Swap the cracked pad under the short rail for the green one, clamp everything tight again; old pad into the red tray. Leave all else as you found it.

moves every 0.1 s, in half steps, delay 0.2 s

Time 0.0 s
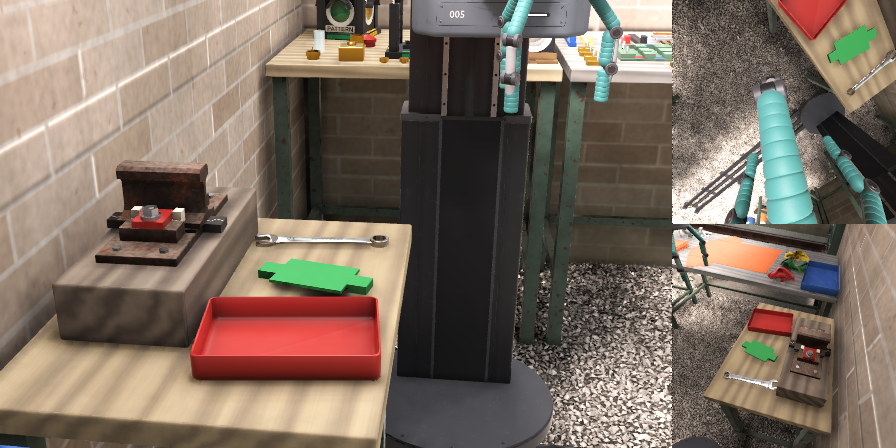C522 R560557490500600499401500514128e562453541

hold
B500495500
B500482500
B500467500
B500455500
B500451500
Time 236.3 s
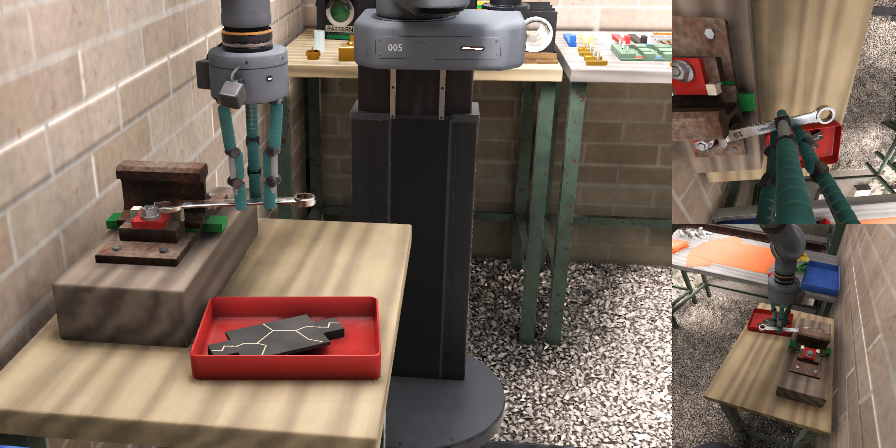C522 R471593508500600499582500557028e501483544

R494498487498506502500
R489500488498506502500
R487500490498504502500
R485498490498502502500
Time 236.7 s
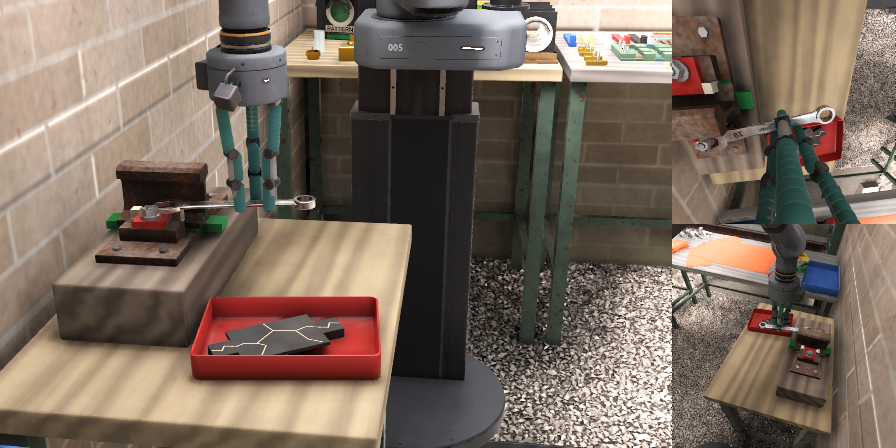C522 R471593506500600500585500552028e500484543

R491498493
R491498495500500502500
R489498494500500502500
R488500496500500500500
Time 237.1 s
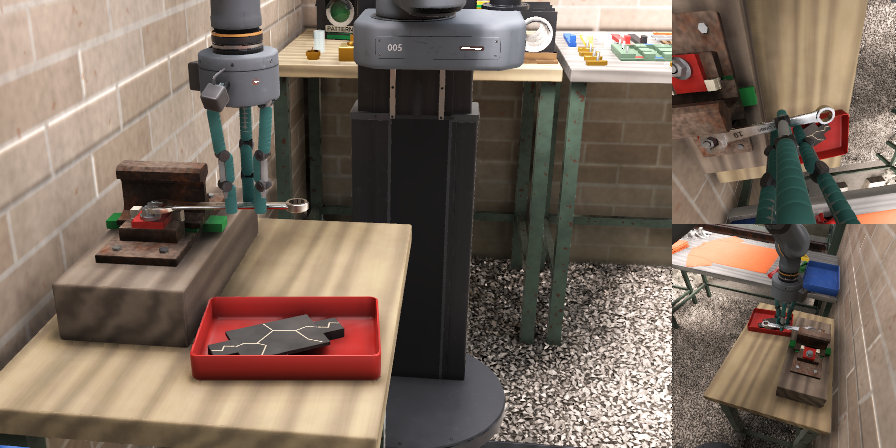C522 R469593504500600499587500549028e499485542

R492500497
hold
hold
hold
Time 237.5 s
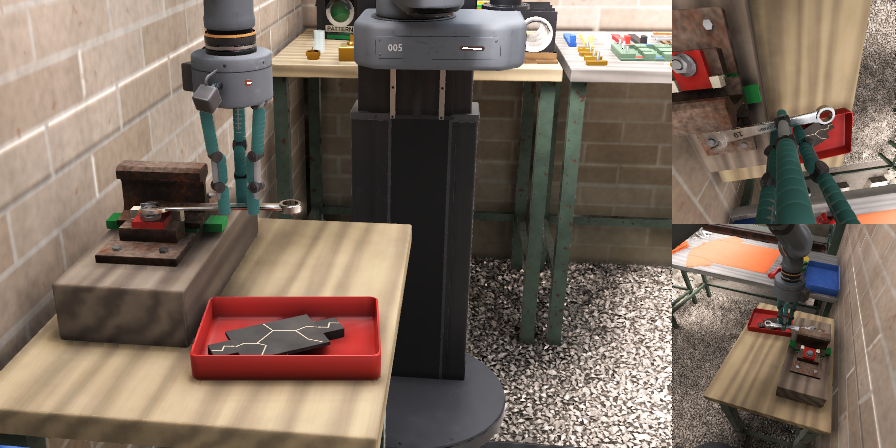C522 R466593503500600499587500549028e497486541

R499498492500506500500
R500498484500514500500
R497500475500522502500
R494500467498530502500
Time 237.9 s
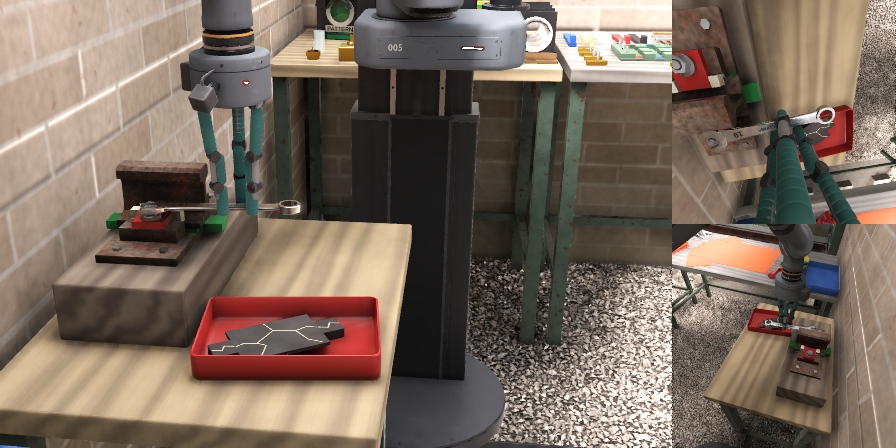C522 R466593502500600500589500545028e497487541

R491498462498534500500
R489498462496534499500
R485498462496536499500
R483498461496536501500
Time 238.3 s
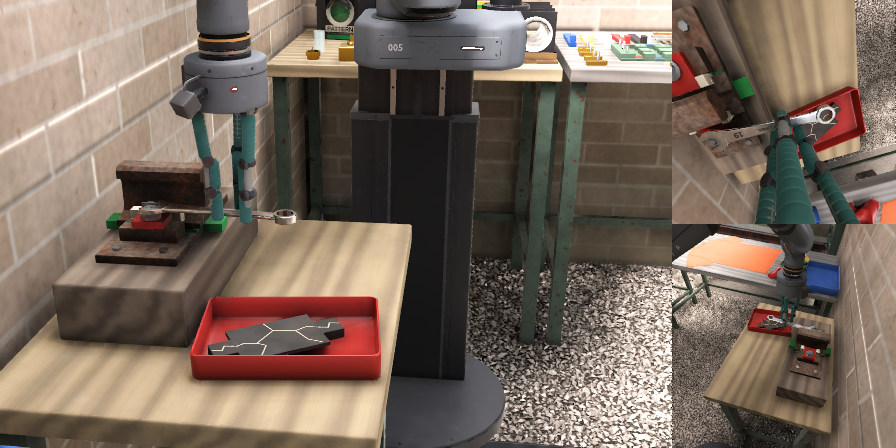C522 R465593496500600501597500526028e496491538

R481498461496536501500
R477498461496536501500
R475496462496538501500
R471496464494538501500
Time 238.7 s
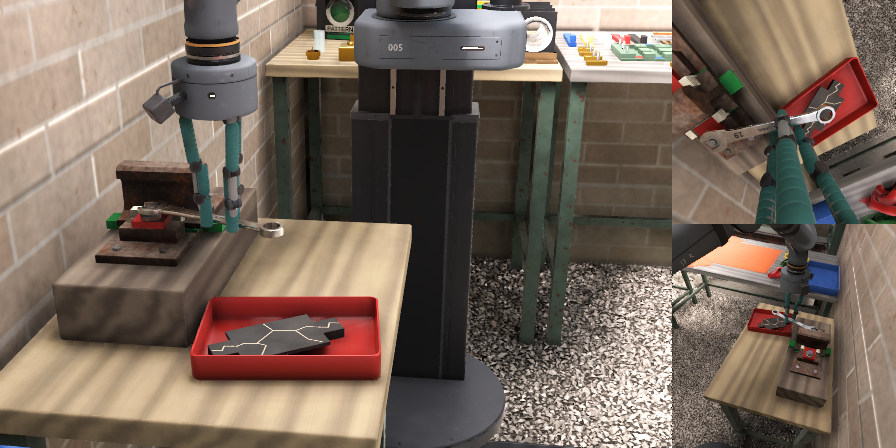C522 R463594490500600501600500503028e494497534

R469496463494538501500
R466496465496538501500
R462496467496538501500
R460496466494538503500
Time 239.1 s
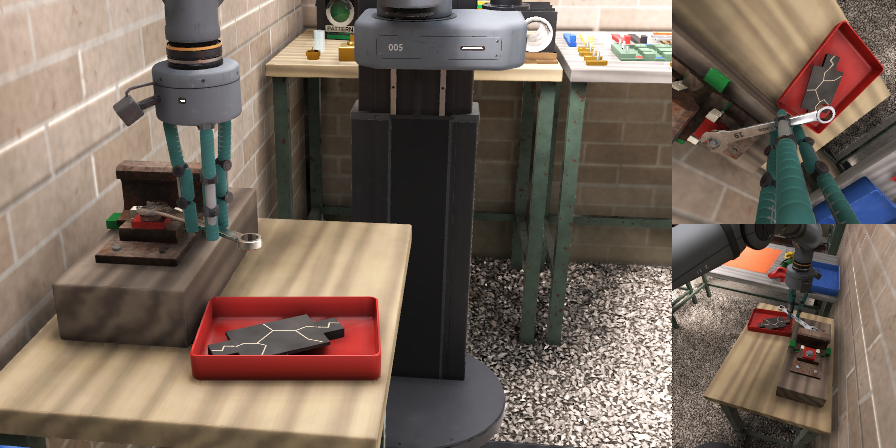C522 R459593484500600502598500479028e490504531

R464496471494532503500
R469496478494526503500
R474498482
hold
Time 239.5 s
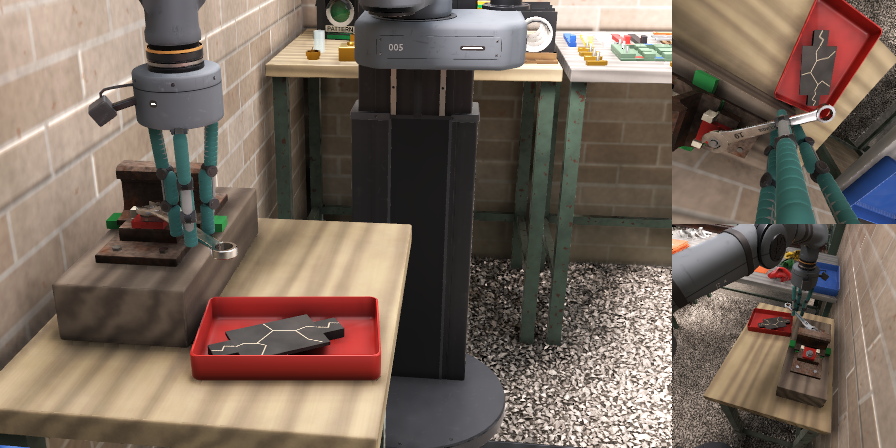C522 R454593480501600502591500459029e484514529

R482498487495508503500
hold
hold
R487496490495500503500
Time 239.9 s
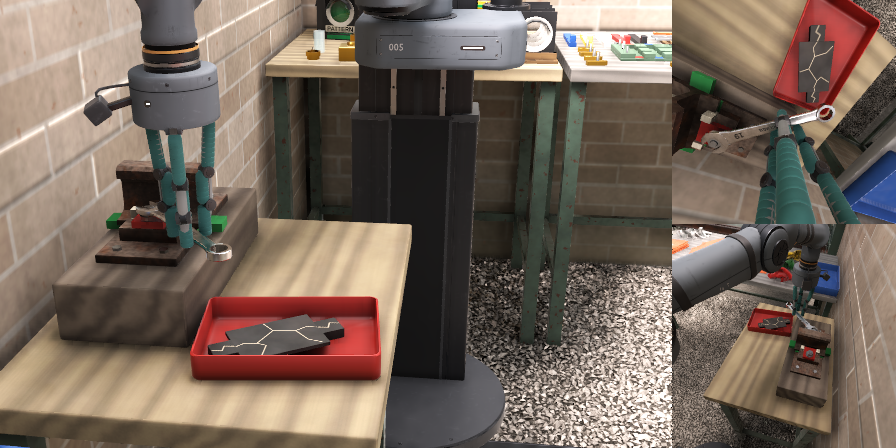C522 R454593480501600501590500457029e482517529

R495498495495494503500
R500498498495490503500
R504498501498490502500
R504498501
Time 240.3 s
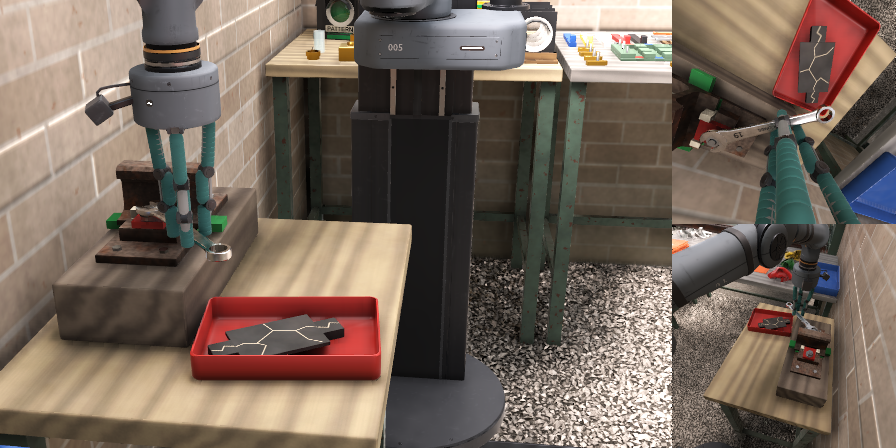C522 R454593480500600500591500459028e484514530

hold
R503498496
R507498493
R514498488
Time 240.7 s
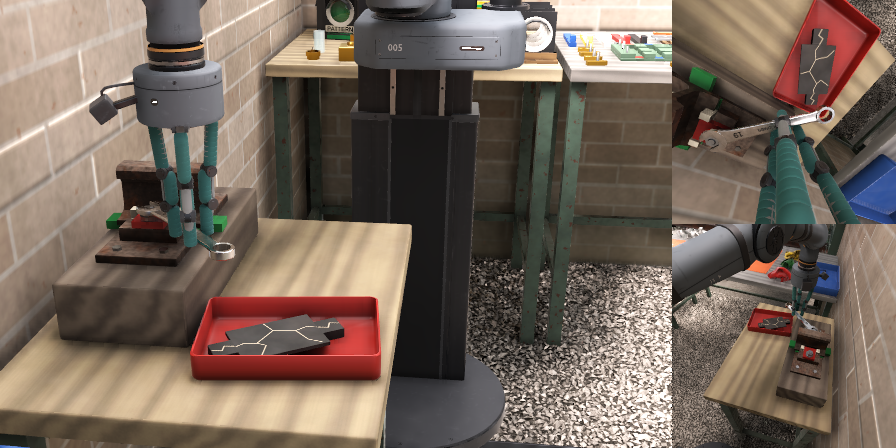C522 R455593480500600499593500462028e485511530

R516498486
R516500486
R520500489500494500500
R528498504500482500500
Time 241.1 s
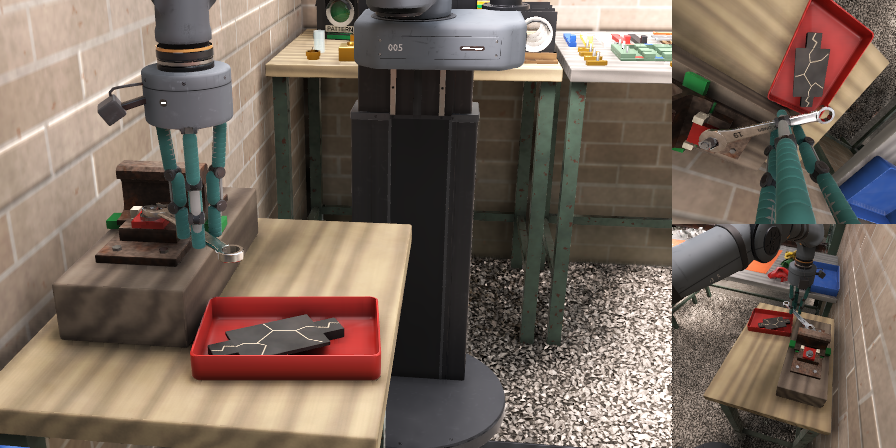C522 R458593478500600499593500462028e487511529

R539498525500470500500
R552498545500456500500
R559498556502446502500
R552498564504444503500e551442527
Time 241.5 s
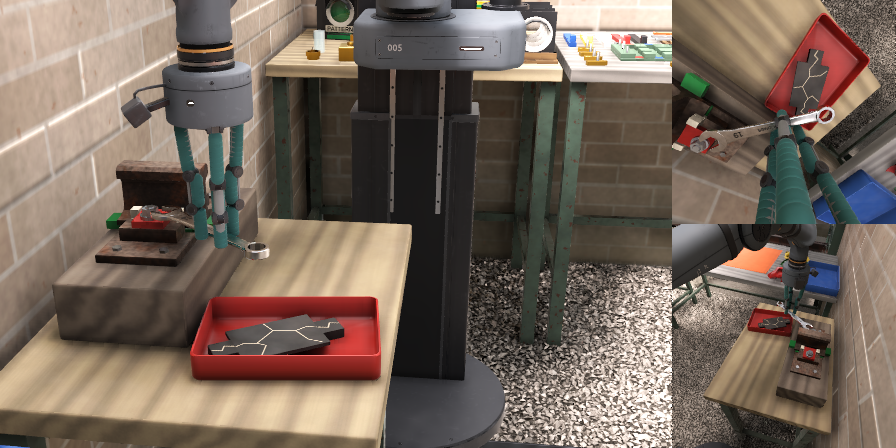C522 R464593480500600498598500479028e492506529

R539498570504444501500e536452531
R526500576504444499500
R514500575502446498500
R508500562502458498500
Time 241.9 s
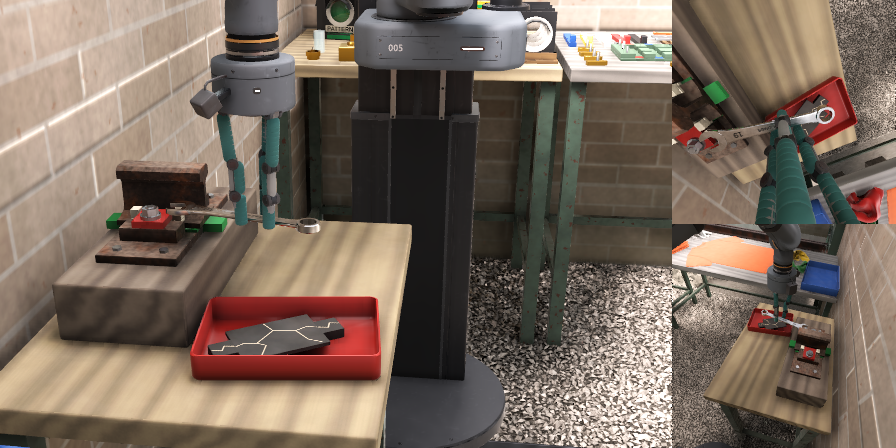C522 R475593494499600498597501522028e504491536

R506498543502470500500
R505498523504484501500
hold
hold
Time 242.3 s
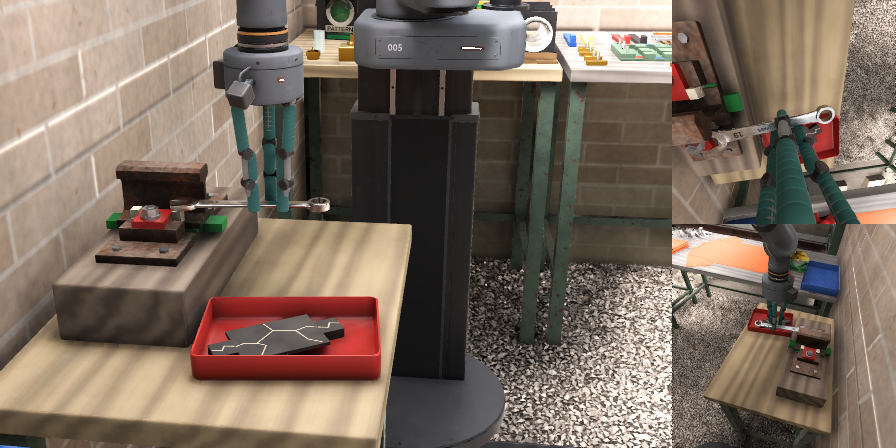C522 R476593506499600498587501549028e506484543

hold
R498500500
hold
hold
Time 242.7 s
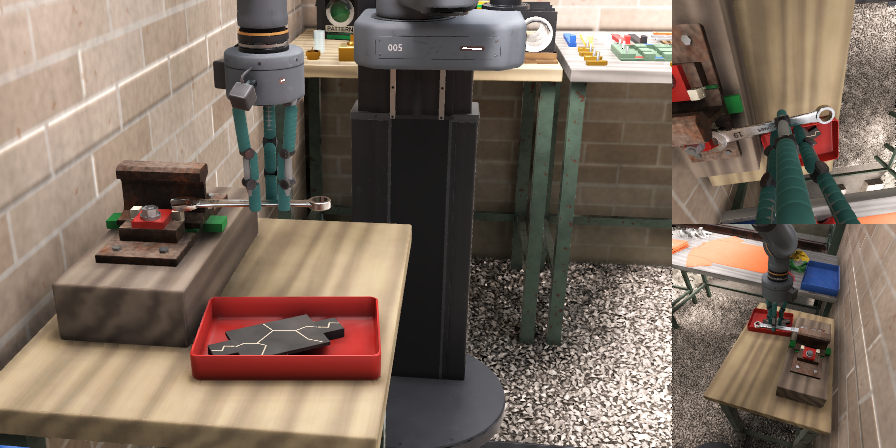C522 R476593506500600500587500550028e505484543

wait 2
R498498500
R494498501
R490498501500498500500
R488500500
R490500503500496500500
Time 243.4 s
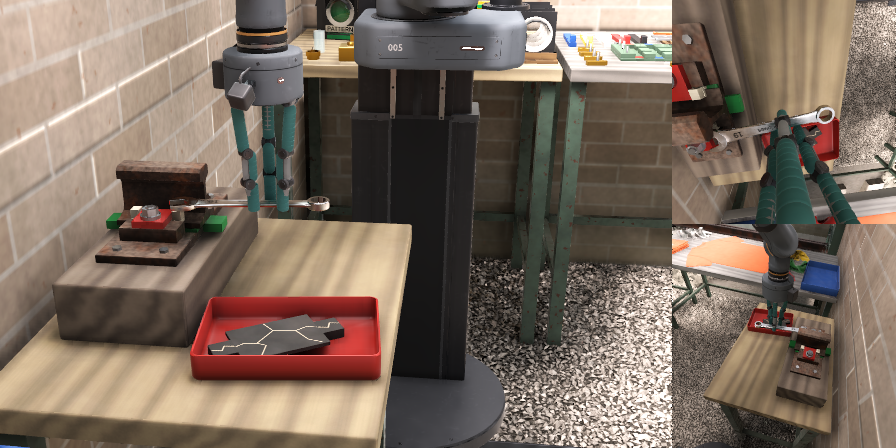C522 R476593506500600500587500549028e505484543

R490500503500496500500
R490498501
R492498497
R493498495
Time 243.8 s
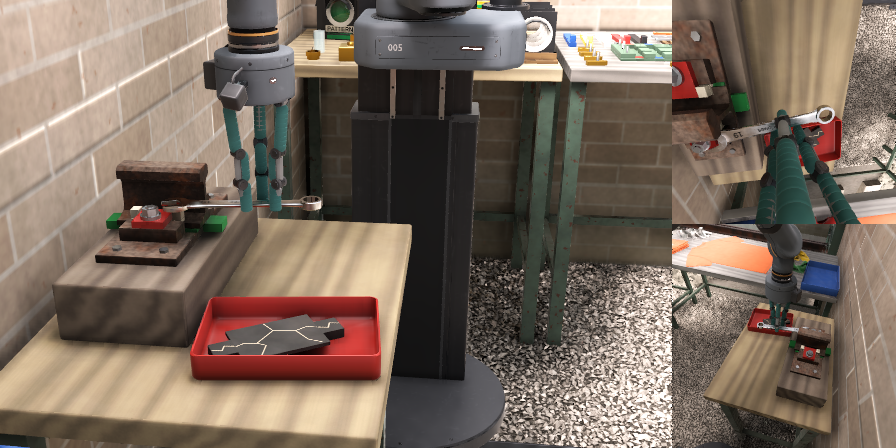C522 R473593506500600500586500552028e503484543

R492500497
R494500501
R495498505
R495498509500498500500
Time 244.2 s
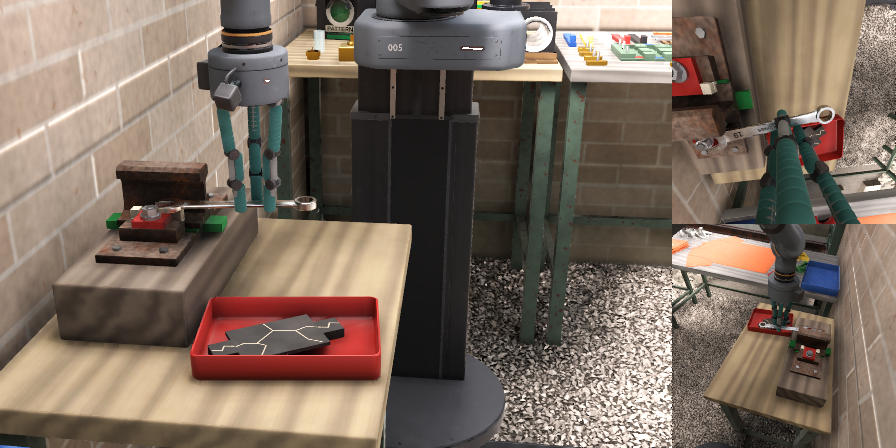C522 R471594506500600500586500552028e501485543

R494498511500494500500
R494498511500492500500
R492498511500492502500
R495500509502492502500
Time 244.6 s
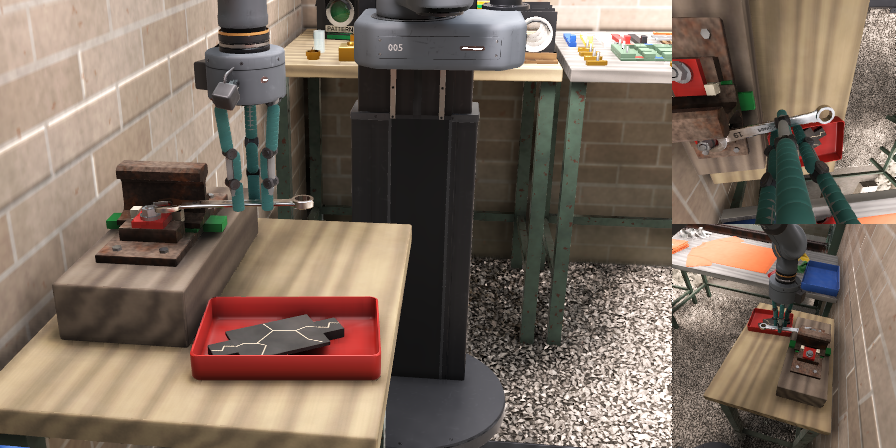C522 R470593507500600499583500555028e501484544

R495500507502492500500
R492498503500494500500
R490498499500496500500
R490498497
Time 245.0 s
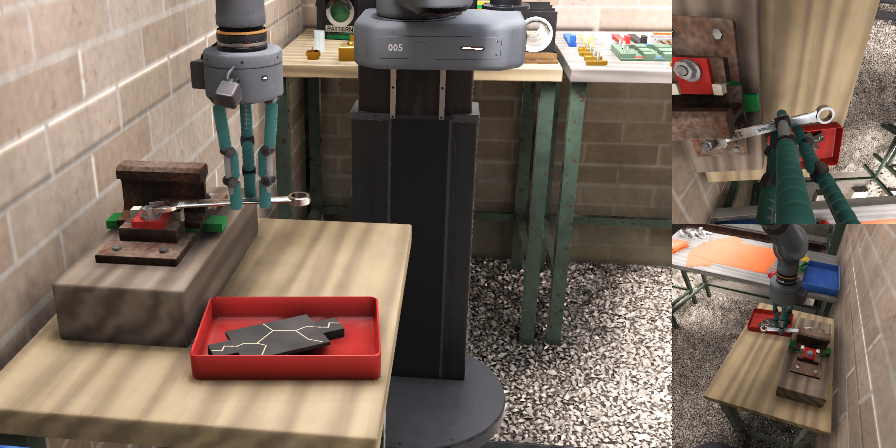C522 R469593509500600499579500561028e499484545

R491500495500498500500
R490500497
R494498497
R498498498500498502500
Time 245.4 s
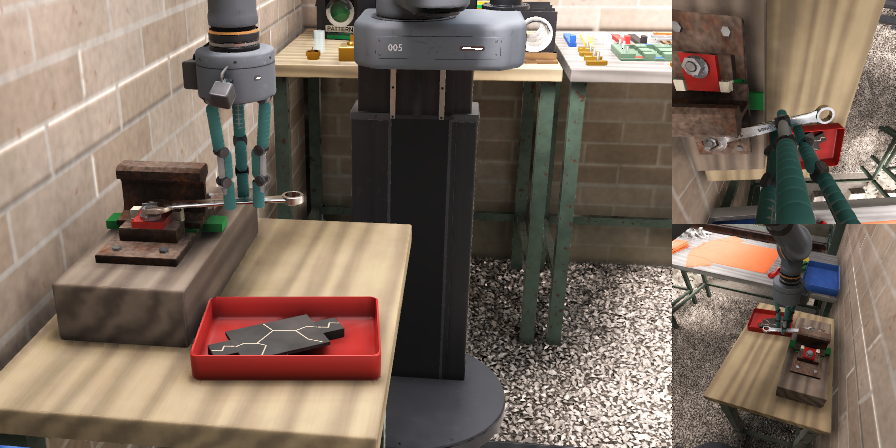C522 R467593509500600500579500562028e498485544

hold
hold
R501498490500506500500
R502498482500514500500
